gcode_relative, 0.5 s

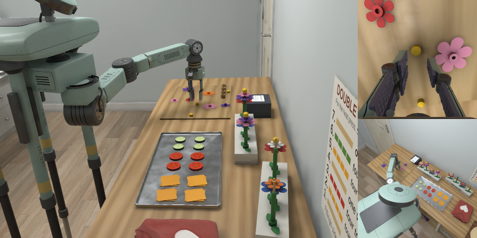R 382 649 861, 0 -1 -100, 100 8 0, 31. Base. Camera 1013 -916 1479, -39 83 -40, 92 40 -7

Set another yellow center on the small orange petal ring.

G91 G1 X-3.4 Y5.6 Z-3.5 A0.0 B-0.1 C0.2 S30.8
